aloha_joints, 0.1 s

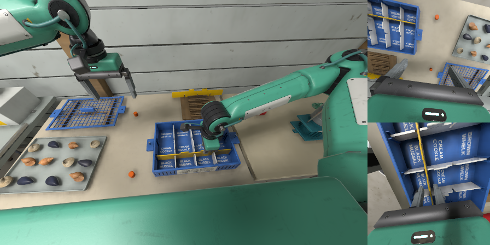R joints 98 37 -109 138 -97 76 10, 357 -120 93, 1 0 -100, 100 1 1, 26. L joints 115 47 -92 118 -67 96 -108, 464 189 315, 0 0 -100, 0 100 0, 110. Torso joints 592. Base. Camera 127 -6 577, 61 -6 -79, -9 -100 0
[2.014, 0.827, -1.609, 2.057, -1.170, 1.683, -1.893, 1.00, 1.716, 0.650, -1.899, 2.408, -1.688, 1.326, 0.176, 0.23, 0.592, 0.000, 0.000, 0.000]

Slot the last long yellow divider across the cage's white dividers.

[2.013, 0.826, -1.609, 2.057, -1.170, 1.682, -1.893, 1.00, 1.778, 0.679, -1.870, 2.355, -1.588, 1.339, 0.075, 0.27, 0.592, 0.000, 0.000, 0.000]
